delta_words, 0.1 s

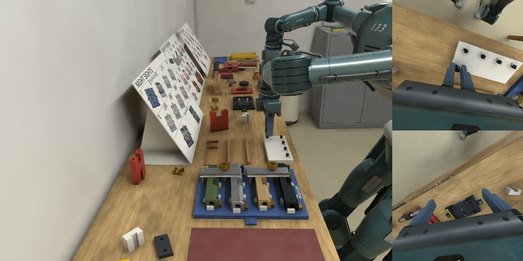R 296 387 1364, 0 100 0, -35 0 -93, 110. L 216 472 1027, 0 100 0, 0 0 -100, 14. Base. Camera 510, -2 41 91, 100 6 0

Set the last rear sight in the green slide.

R right 0 L left 1 up 11 close 14 B500500500
